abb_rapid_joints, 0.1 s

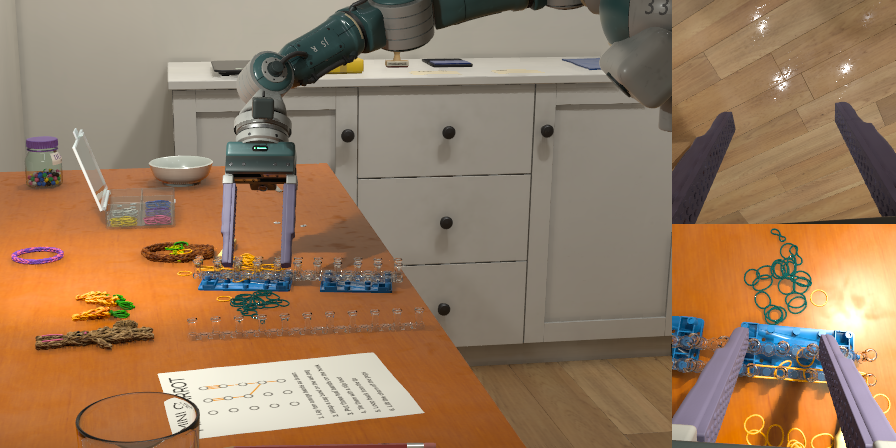R joints 74 44 -96 34 -48 49 -64, 509 -339 35, 47 33 -82, 57 -82 0, 56. L joints 53 49 -51 80 66 -92 134, 393 299 40, 4 -4 -100, -92 -38 -3, 80. Torso joints 478. Camera 1454 477 396, -78 -58 -25, -60 80 0
T_ROB_R: MoveAbsJ [73.5,44.3,-96.5,33.7,-48.1,49.5,-63.6], vmax, fine, tool0;
T_ROB_R: g_MoveTo 55.6;
T_ROB_L: MoveAbsJ [53.4,49.0,-50.5,79.7,66.5,-92.2,133.8], vmax, fine, tool0;
T_ROB_L: g_MoveTo 80.0;
Set_torso [478.2];

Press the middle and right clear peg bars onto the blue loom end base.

T_ROB_R: MoveAbsJ [72.2,43.2,-96.2,32.4,-47.9,49.0,-64.2], vmax, fine, tool0;
T_ROB_R: g_MoveTo 46.6;
T_ROB_L: MoveAbsJ [53.3,49.3,-50.4,80.0,66.6,-92.3,133.8], vmax, fine, tool0;
